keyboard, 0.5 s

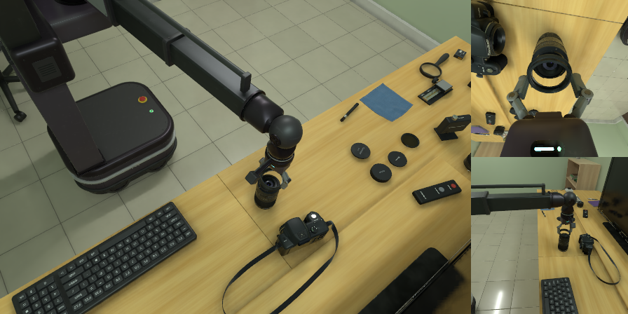R 142 770 466, 0 100 0, -72 0 69, 63. Camera 889, 4 82 57, 100 -5 0

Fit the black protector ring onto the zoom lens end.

> a6 s4 x10
